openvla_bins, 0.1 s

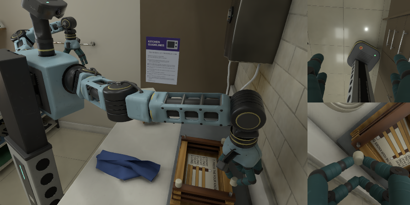R 230 193 551, 16 80 58, -64 -36 68, 11, tips 19 -14 129, 19 13 130, -19 5 127, -19 -5 127. L -481 -246 1236, -2 90 44, 99 10 -14, 112, tips 19 66 131, 19 -66 131, -19 -66 131, -19 66 131. Base. Camera 563, 2 -89 -45

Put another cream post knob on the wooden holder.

128 133 130 128 128 128 0 128 128 128 128 128 128 128 128 128 128 128 128 128 128 128 128 128 128 255 128 128 128 128 128 128 128 128 128 128 128 128 128 128 128
